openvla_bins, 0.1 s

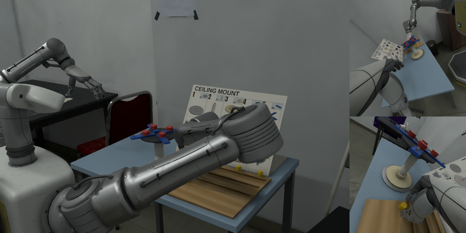R 50 197 1211, 5 95 31, -38 -27 89, 16, tips 15 28 134, 17 73 135, 7 47 80, -11 43 71. L -394 -71 1482, 5 95 31, -92 -7 37, 104, tips 6 35 118, 25 -136 118, 7 -137 118, -12 -138 114. Base. Camera 611, -5 -95 -31

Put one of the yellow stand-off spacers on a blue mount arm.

128 131 129 128 128 128 33 129 131 128 128 127 128 128 128 128 128 128 128 128 128 128 128 128 128 255 128 128 128 128 128 128 128 128 128 128 128 128 128 128 128
